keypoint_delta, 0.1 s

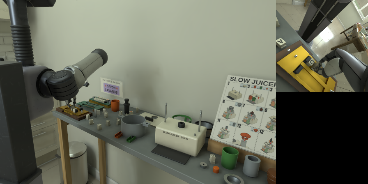R -404 431 1142, 12 98 15, -62 19 -76, 6, tips 13 25 104, 13 51 105, 6 38 52, -8 36 47. Base. Camera 1331, 1 28 96, 100 -2 0

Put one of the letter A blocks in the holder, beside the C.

R501500499495502496502500506t501514495i502486495m500500500r500500500 B500500500
